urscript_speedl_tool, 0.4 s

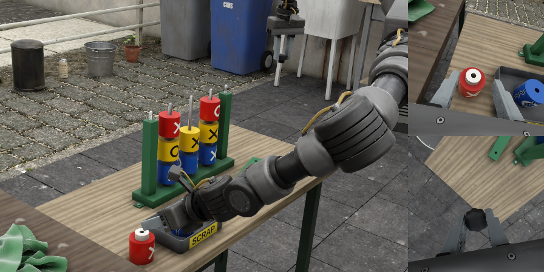R 277 455 1789, 0 100 0, -94 0 -35, 29. L -63 664 1102, -65 57 50, 62 0 79, 52. Base. Camera 783, 2 38 92, 100 -6 0

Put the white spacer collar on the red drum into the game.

speedl(in_tool([0.000, 0.000, 0.000, 0.00, 0.00, 0.00]), a=5) # right
rq_move(213) # right
speedl(in_tool([-0.025, 0.000, 0.115, 0.00, 0.00, 0.00]), a=5) # left
rq_move(134) # left
set_base([0.000, 0.000, 0.000])
